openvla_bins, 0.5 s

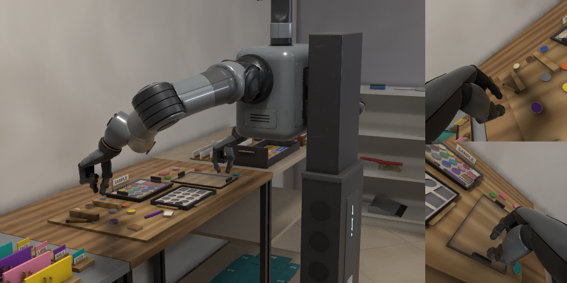R 40 101 2109, 1 98 21, -85 -10 52, 7, tips 17 30 124, 25 62 125, 6 44 75, -13 40 67. L -331 138 1650, 1 98 22, 91 8 -42, 3, tips 17 -32 124, 25 -60 125, 6 -44 75, -13 -40 67. Base. Camera 611, -1 -98 -21

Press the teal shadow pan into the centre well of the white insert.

164 119 192 129 128 128 18 128 128 128 128 128 128 128 128 128 128 128 128 128 128 128 128 128 128 8 128 128 128 128 128 128 128 128 128 128 128 128 128 128 128
